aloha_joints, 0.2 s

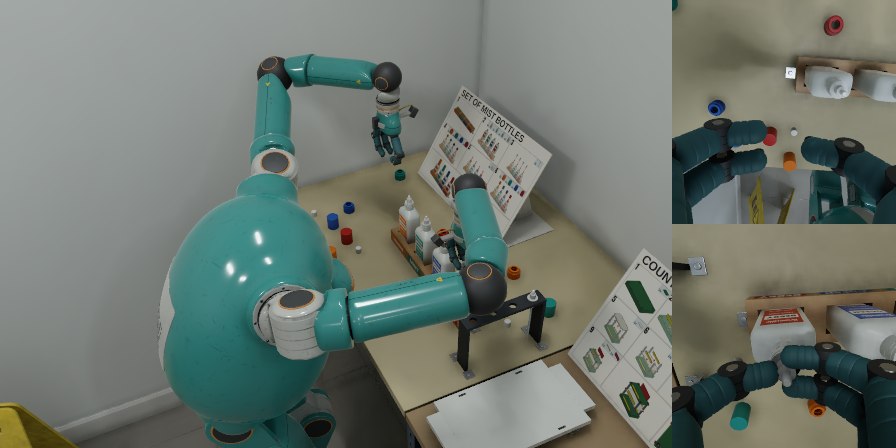R joints 111 32 -76 90 95 -87 -21, 463 46 931, 0 4 -100, -21 98 4, 0, tips 0 -12 129, 12 6 130, -12 6 130. L joints 103 110 -69 120 -69 93 -41, 370 391 1032, 0 0 -100, 23 -97 0, 23, tips 0 21 130, 12 -19 130, -12 -19 130. Torso joints 432. Base. Camera 52 -1117 2078, 8 77 -63, 98 -17 -8
[1.799, 1.918, -1.212, 2.094, -1.203, 1.631, -0.713, 0.18, 0.000, 0.021, 0.130, 0.012, -0.019, 0.130, -0.012, -0.019, 0.130, 1.941, 0.565, -1.324, 1.572, 1.661, -1.511, -0.360, 0.00, 0.000, -0.012, 0.129, 0.012, 0.006, 0.130, -0.012, 0.006, 0.130, 0.432, 0.000, 0.000, 0.000]

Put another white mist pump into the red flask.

[1.799, 1.918, -1.212, 2.093, -1.203, 1.631, -0.713, 0.18, 0.000, 0.020, 0.130, 0.012, -0.020, 0.130, -0.012, -0.019, 0.130, 1.940, 0.565, -1.324, 1.572, 1.660, -1.509, -0.360, 0.00, 0.000, -0.010, 0.128, 0.012, 0.006, 0.129, -0.012, 0.005, 0.129, 0.432, 0.000, 0.000, 0.000]
